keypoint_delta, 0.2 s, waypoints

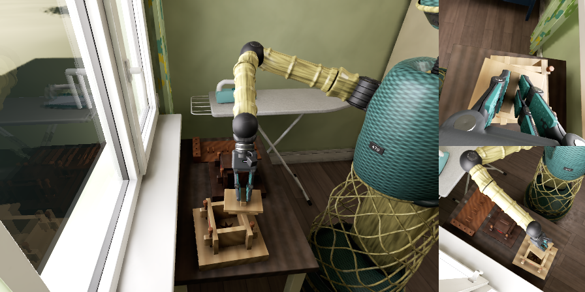R 85 603 621, -1 90 -44, -100 1 5, 20. Camera 1557, 0 55 83, 100 -1 0

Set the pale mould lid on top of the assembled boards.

R440526492502499504541498494
